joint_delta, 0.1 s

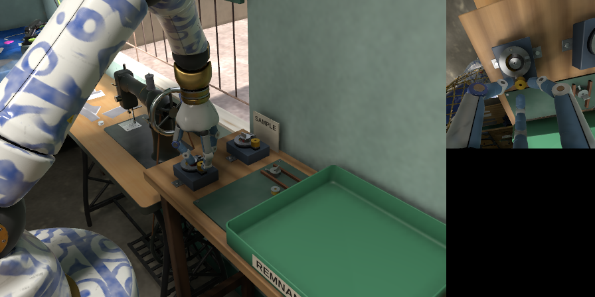R joints 0 45 32 96 -31 48 95, 516 193 69, 0 0 -100, 65 -76 0, 29, tips 0 -23 147, 19 11 146, -20 11 147. Torso joints 519. Base. Camera 47 -451 588, 54 65 -53, 75 -66 -5

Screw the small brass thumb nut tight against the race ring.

R543523565500437521276501t500500500i500500500 B500500500
